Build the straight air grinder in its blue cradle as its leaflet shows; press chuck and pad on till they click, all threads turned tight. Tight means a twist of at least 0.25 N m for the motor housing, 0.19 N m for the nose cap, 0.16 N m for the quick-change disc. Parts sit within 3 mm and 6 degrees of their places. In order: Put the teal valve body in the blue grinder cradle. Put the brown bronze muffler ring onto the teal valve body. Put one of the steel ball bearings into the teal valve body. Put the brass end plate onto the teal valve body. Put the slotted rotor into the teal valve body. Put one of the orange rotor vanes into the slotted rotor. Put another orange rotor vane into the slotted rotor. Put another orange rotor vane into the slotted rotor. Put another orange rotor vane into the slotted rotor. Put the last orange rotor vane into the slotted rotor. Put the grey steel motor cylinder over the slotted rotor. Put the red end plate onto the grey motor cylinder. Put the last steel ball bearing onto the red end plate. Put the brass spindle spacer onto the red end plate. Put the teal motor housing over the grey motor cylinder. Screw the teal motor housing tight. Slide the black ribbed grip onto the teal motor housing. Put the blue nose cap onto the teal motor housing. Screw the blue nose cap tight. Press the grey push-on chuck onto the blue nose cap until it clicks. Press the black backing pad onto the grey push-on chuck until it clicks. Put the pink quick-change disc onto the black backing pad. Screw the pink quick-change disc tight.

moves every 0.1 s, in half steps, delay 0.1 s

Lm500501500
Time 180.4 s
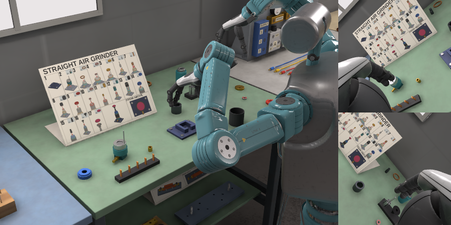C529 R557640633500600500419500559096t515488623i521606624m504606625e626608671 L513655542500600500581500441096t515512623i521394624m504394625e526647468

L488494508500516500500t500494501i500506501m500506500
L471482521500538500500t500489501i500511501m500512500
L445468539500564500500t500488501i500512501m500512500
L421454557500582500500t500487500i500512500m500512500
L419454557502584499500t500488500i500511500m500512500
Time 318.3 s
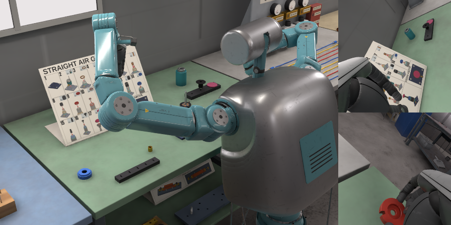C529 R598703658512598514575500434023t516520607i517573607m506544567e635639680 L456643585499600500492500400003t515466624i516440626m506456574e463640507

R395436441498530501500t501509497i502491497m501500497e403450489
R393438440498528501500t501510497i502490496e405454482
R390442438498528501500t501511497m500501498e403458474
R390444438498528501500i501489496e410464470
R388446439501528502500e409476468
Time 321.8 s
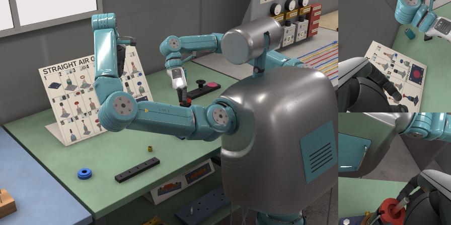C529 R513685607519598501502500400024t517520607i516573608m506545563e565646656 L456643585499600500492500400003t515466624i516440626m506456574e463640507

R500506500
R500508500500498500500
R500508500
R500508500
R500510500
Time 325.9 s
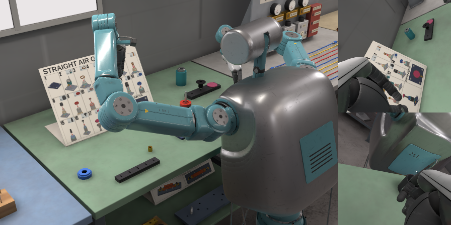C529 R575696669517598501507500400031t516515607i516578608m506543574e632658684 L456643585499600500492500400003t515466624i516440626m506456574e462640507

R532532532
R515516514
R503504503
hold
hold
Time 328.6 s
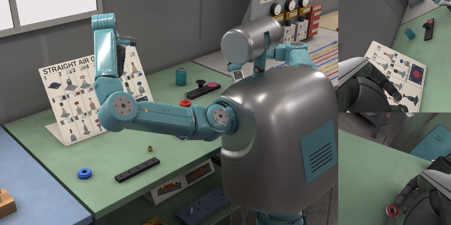C529 R581717675516599501507500400010t517529606i518564608m506543574e635666684 L456643584499600500492500400003t515466624i516440626m506456574e463640507

Rt501503500i501495500
Rt500501501i500499500
Rt501503499i501497498m500500499
Rt500506497i501493496m500500497
Rt501509496i502490495
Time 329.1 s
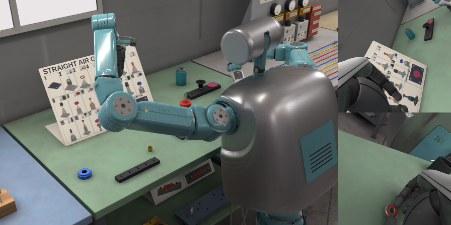C529 R581717675516599501507500400007t518530606i518562608m506543574e635666684 L456643584499600500492500400003t515466624i516440626m506456574e463640507

Rm500500497
R499492498t501510496i502488495m500500497
R494470495m500500497e494482502
R477444478t501509496i502490495m500500497e480472504
R452426451t500505497i501493497m500500497e460468506
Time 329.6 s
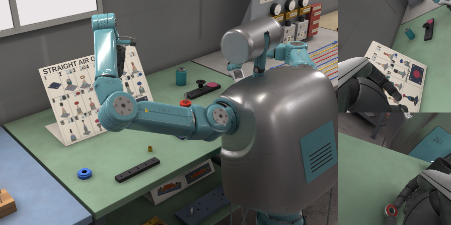C529 R580713674517599501507500400007t517531607i518561608m506544569e634663684 L456643585499600500492500400003t515466624i516440626m506456574e463640507

R432422432t500504497i501495497m500500497e437466506
R421424423t500502500i500498500m500500497e424466504
R416428418t500503500i500497500m500500497e412466499
R432446432t500501502i500498502m500500509e426472495
R465474465t500502502i500498502
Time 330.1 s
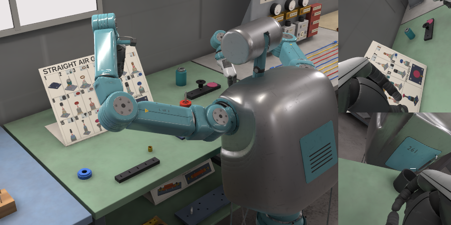C529 R561694655517599502508500400000t518538604i519553605m506543564e615655684 L456643585499600500492500400003t515466624i516440626m506456574e463640507

Rt500502502i500498502
Rt500504501
Rt500504500
R500500500t500502498i500497498
R502500501m500500498
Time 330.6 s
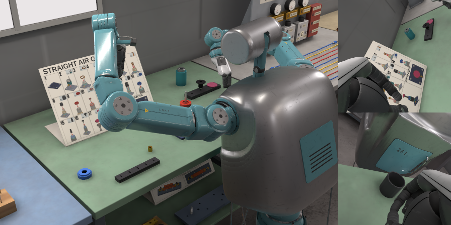C529 R559692653517599501507500400000t518540607i519552608m506543574e614654684 L456643584499600500492500400003t515466624i516440626m506456574e463640507

R521496508t500498500i500501499m500500499
R545494518t500492501i499510500
R576498532t499487501i498517500m500500501
R600504544t500487501i498515500e597508497
R612512548t500491501e609510489
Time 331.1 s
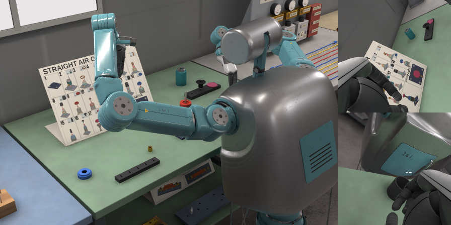C529 R570692658516599501507500400009t517530607i518564608m507543573e629656684 L456643584499600500492500400003t515466624i516440626m506456574e463640507

R616516547501500498500t500496499e609512481
R616522547
R612524546
R591530540
R565532529
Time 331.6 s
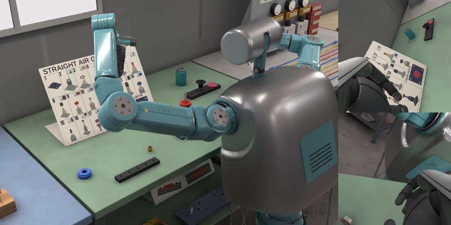C529 R600697670517599501507500400017t517524606i517569607m507543574e655660678 L456643585499600500492500400003t515466624i516440626m506456574e463640507

R536522515
hold
R502502501
hold
hold
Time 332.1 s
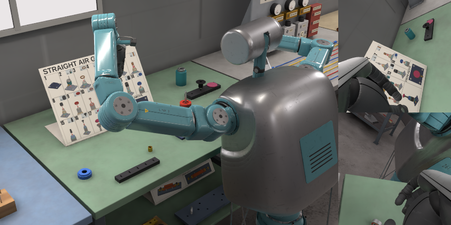C529 R606701673517598501507500400017t517524606i517569607m507543574e658661676 L456643584499600500492500400003t515466624i516440626m506456574e463640507

R503520495500504500500
R507542490500506500500
R508554491500506500500
R505550494500504500500
R501542498
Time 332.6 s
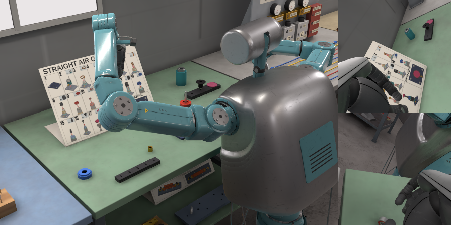C529 R607710672518598501503500400017t517524606i517569607m507543574e661664674 L456643585499600500492500400003t515466624i516440626m506456574e463640507

R501532498
R501518498
R501506496
R500500492
R500498492
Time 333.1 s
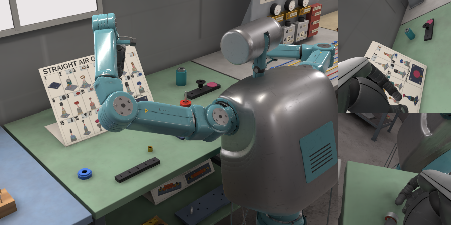C529 R608715671518598501503500400017t517524606i517569607m507543574e661665674 L456643585499600500492500400003t515466624i516440626m506456574e463640507

R500498492
R500498492
R500498492
R500498492
R500500494
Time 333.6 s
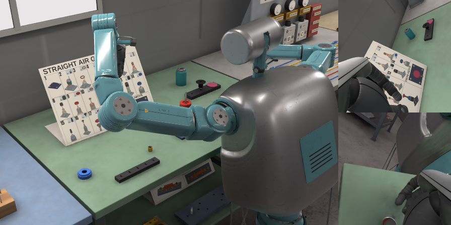C529 R608714668518598501503500400017t517524606i517569607m507543574e662665674 L456643584499600500492500400003t515466624i516440626m506456574e463640507

R501500496
hold
R499500498
hold
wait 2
R499500504
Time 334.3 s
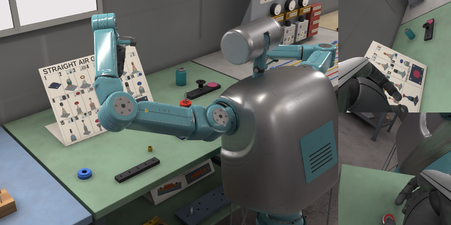C529 R608714668518598501503500400017t517524606i517569607m507543574e662665674 L456643585499600500492500400003t515466624i516440626m506456574e463640507

R496502507
R495504510
R496506507
R497508505
R499510502
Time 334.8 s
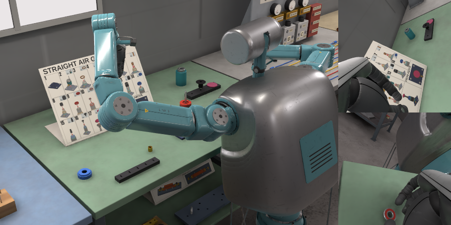C529 R607715669518598501503500400017t517524606i517569607m507543574e661665674 L456643584499600500492500400003t515466624i516440626m506456574e463640507

R500512500
R500512500
R500508500
hold
Rt500500501
hold
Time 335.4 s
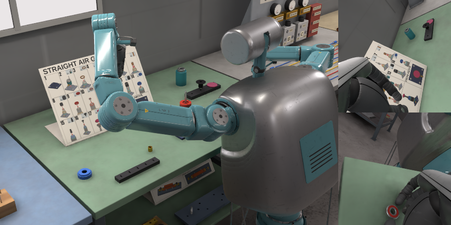C529 R607717669518598501503500400017t517525606i517569607m507543574e660666674 L456643584499600500492500400003t515466624i516440626m506456574e463640507

hold
Rt500505500i500496500
hold
Ri500495500
Ri500496500
Ri500496501
Rt500502500i500496500
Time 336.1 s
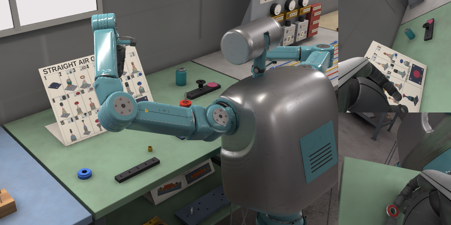C529 R607717669518598501503500400009t517529606i518563608m507543574e660666674 L456643584499600500492500400003t515466624i516440626m506456574e463640507

Rt500503500i500495500
Rt500501499i500498499
Rt501505498i501495497m500500498
Rt501509496i502492495m500500497
Ri502491495m500500497
Rt501510496i502489495m500500497
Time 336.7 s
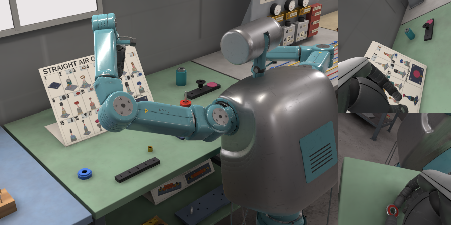C529 R607717669518598501503500400007t518531606i518562607m507543571e660666675 L456643584499600500492500400003t515466624i516440626m506456574e463640507

Rm500500497
Rm500500497
Rm500500497
hold
Rm500500497
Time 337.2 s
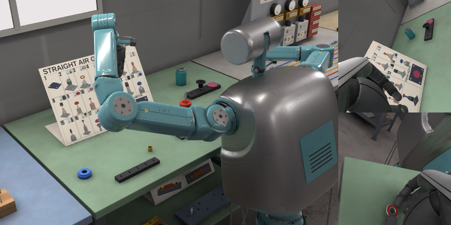C529 R607717670518598501503500400007t518531606i518562608m507544567e660666675 L456643584499600500492500400003t515466624i516440626m506456574e463640507

R500500500e500492500
R497484497500502500500
R490466493m500501498
R466446477500504500500t500506497i501492497
R439436462500504500500t500504498i501495498
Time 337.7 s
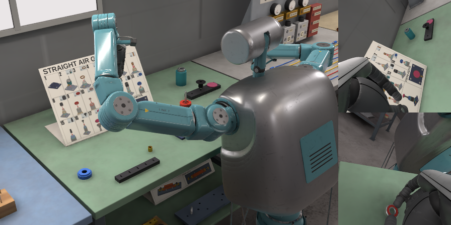C529 R603711667517598501501501400007t518531607i518562608m507544563e659663675 L456643585499600500492500400003t515466624i516440626m506456574e463640507

R420434448498504501500m500501499
R413436444498504501500t500505497i501494497e424472531
R410440441500506500500t500506497i501492496
R407444440500506500500t500507497i501491496
R405448438498504501500t500508496i501490495
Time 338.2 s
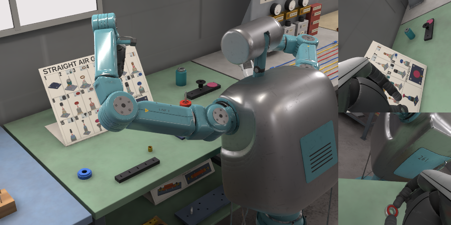C529 R581694653518598501497501400008t518531607i518562608m507545562e639657683 L456643584499600500492500400003t515466624i516440626m506456574e463640507

R403448439498504501500t501509495i502489494e399464511
R403450439498506501500t501510495e401460502
R402452437e396462493
R402454437499504502500e395466485
R400454438501506502500e397466476
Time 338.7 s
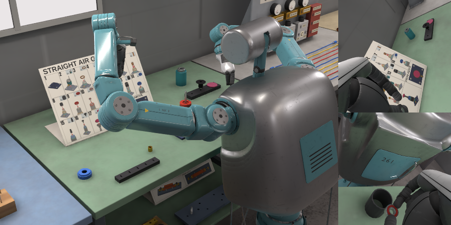C529 R556681636518598499494500400008t518531607i518562608m507545562e611648682 L456643585499600500492500400003t515466624i516440626m506456574e463640507

R398456438501506502500e396464466
R400460436499504502500e398466457
R398464436499506502500e402472450
R398466436501506502500e401476439
R398474436501506502500e405480432
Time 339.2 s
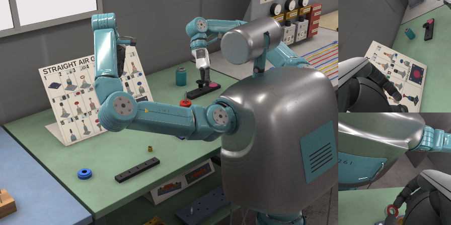C529 R530671619518598498489500401008t518531607i518562608m507545562e584639670 L456643585499600500492500400003t515466624i516440626m506456574e463640507

R401486439501506502500e415488429
R422506454501506502500e436500444
R447520470e460508464
R473518487e480506483
R491508496499502502500t500508496i502491495
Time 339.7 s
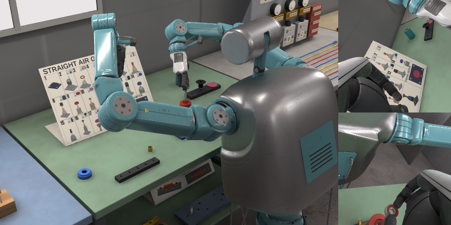C529 R513672608518598498486500401008t518531607i518562608m507545562e569639657 L456643585499600500492500400003t515466624i516440626m506456574e463640507

Rt499505497i501494497
Rt499504498
hold
R498502501502500499500
R498502501504500499500
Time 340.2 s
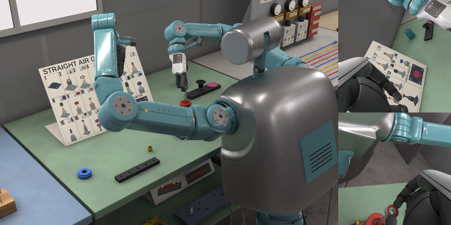C529 R512672608517598497485500401008t517531607i518562608m507545562e569639657 L456643585499600500492500400003t515466624i516440626m506456574e463640507

R499502498504500499500
R499502498504500499500
R499502498504500499500
R498504501
R500506500
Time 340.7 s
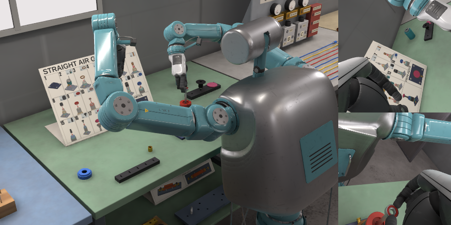C529 R512673608518598501485503401008t517531607i518562608m507545562e568638656 L456643584499600500492500400003t515466624i516440626m506456574e463640507

R500510500
R500510500
R500510500
R500510500
R500512500
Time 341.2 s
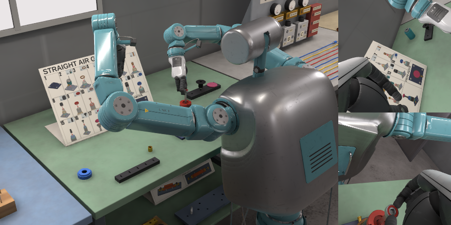C529 R512675607518598501485503401008t517531607i518562608m507545562e568640657 L456643584499600500492500400003t515466624i516440626m506456574e463640507

R500512500
R500512500
R500512500
R500512500
R500512500
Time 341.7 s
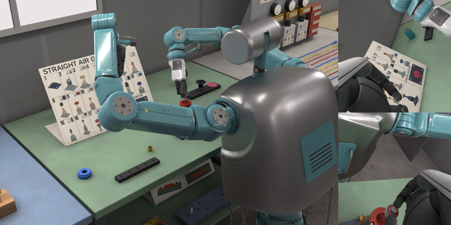C529 R512678607518598501485503401008t517531607i518562608m507545562e568641658 L456643585499600500492500400003t515466624i516440626m506456574e463640507

R500510500
R501510502
R501512502
R500512500
R500512500
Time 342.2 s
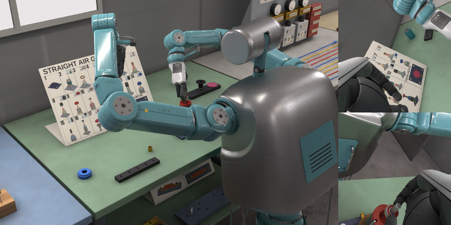C529 R512681608518598501485503401008t517531607i518562608m507545562e568643659 L456643585499600500492500400003t515466624i516440626m506456574e463640507

R500512500
R500512500
R500510500e502498501
R500510500
R500510500
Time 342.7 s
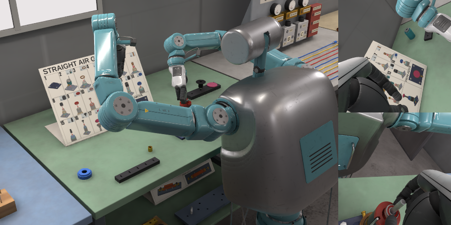C529 R512684608518598501485503401008t517531607i518562608m507545562e569644659 L456643584499600500492500400003t515466624i516440626m506456574e463640507

R501512502
R501508502
R500504500
Rt500504497
Rt500506497i501493497
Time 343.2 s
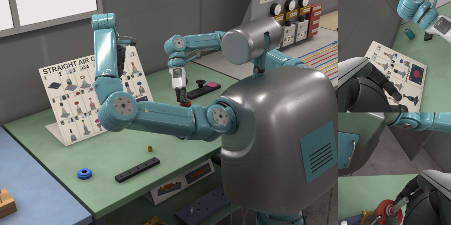C529 R512686608518598500485503401008t517531607i518562608m507545562e569645659 L456643584499600500492500400003t515466624i516440626m506456574e463640507

R500500500t501507496i502492496
hold
hold
Rt500507496
hold
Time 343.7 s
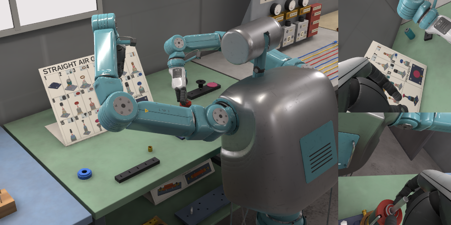C529 R512686608518598501485503401008t518531606i519562608m507545562e569645659 L456643584499600500492500400003t515466624i516440626m506456574e463640507

hold
Rt500504498i500495498
R500498500t500501500i500499500
Rt500499500i500501500
Rt500498500i500502500
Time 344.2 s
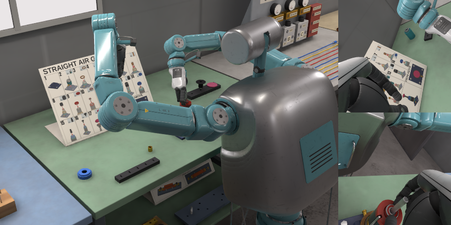C529 R512685608518598501485503401008t518531607i518562608m507545562e569644659 L456643584499600500492500400003t515466624i516440626m506456574e463640507

Rt500497501i500502500
Rt500497500i500503500
Rt499493501i499507500m500499504
R500496500t499489500i498512499m500499506
R500476500t498488503i497514502m500500506
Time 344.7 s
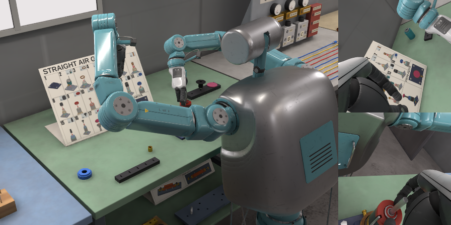C529 R512685608518598501485503401020t517523607i517571608m507544566e569644659 L456643585499600500492500400003t515466624i516440626m506456574e463640507

R500452500t498491502m500500506
R500438500m500500505
R500440500m500499505
R500462500t500499500
hold
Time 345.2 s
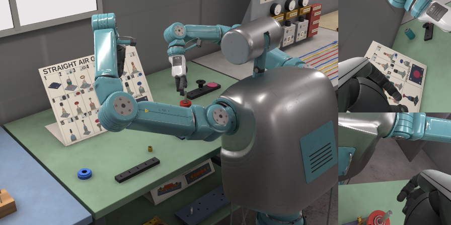C529 R512672608518598501485503401034t515514609i515580610m507544574e568639657 L456643584499600500492500400003t515466624i516440626m506456574e463640507

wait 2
Rt500500501i500501502
Rt501496507i501507509m499501512
Rt502488513i502516514m498510532
Rt501480512i506521510m499539546
Rt498480506i506513504m501559536
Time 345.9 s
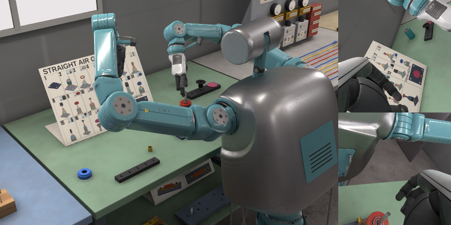C529 R512672608518598501485503401051t517505620i516594623m505548598e568639657 L456643585499600500492500400003t515466624i516440626m506456574e463640507

Rt501487501i506505501m502544517
Rt499495500i503501501m501525502
Rt500498500i502503500m500511500
Rt499499500m500507500
Ri501500500m500499500
